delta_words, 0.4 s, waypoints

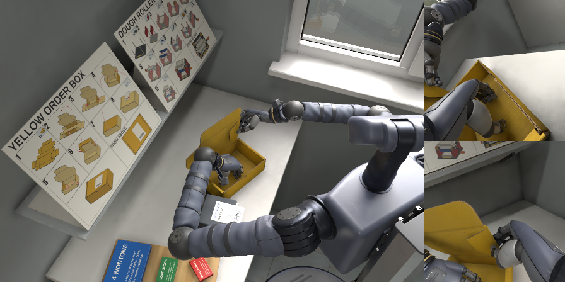R 99 1150 1034, -67 58 -47, -58 0 81, 0, tips 14 47 119, 20 60 124, 4 62 124, -13 61 121, -27 62 109. L 67 1270 898, -3 100 4, -86 0 -51, 48, tips 17 -12 124, 20 -75 124, 4 -76 125, -13 -80 122, -28 -82 109. Base. Camera 1286, 0 76 65, 100 0 0

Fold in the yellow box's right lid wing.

R left 10 down 4 away 1 tipaway 0t505517492i500485495m501489496r501496499l500497500 L left 2 down 25 near 3 tipright 1 close 3t498495501i501498502m500498501l500500500 B500500500
